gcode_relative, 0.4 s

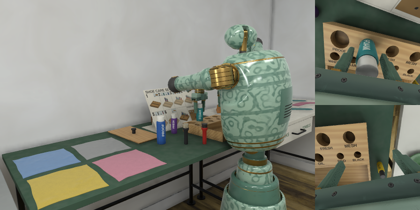R 343 -308 146, 0 0 -100, 0 -100 0, 110. L 412 -103 124, 1 0 -100, -14 -99 0, 60. Base. Camera -481 1285 466, 66 -73 -18, -74 -67 -3

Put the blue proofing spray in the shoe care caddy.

T2 G91 G1 X0.5 Y-0.2 Z5.5
